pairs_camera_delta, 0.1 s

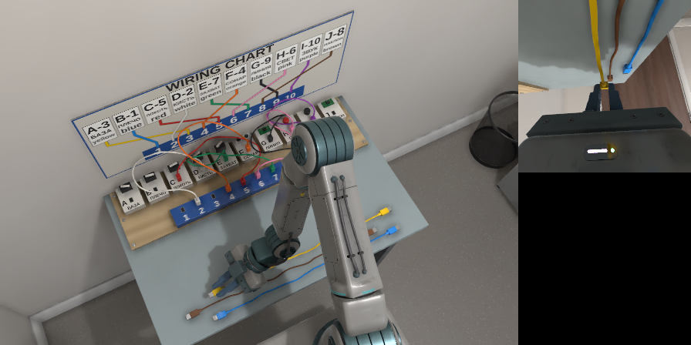R -99 295 1305, -69 61 38, 48 78 -39, 14. Base. Camera 1358, 1 -43 -90

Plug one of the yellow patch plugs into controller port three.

position x=+1 y=-27 z=-39 rotation rx=+2.6 ry=+5.3 rz=-9.7 grip=-14 | base forward=+0 left=+0 turn_left=+0.0
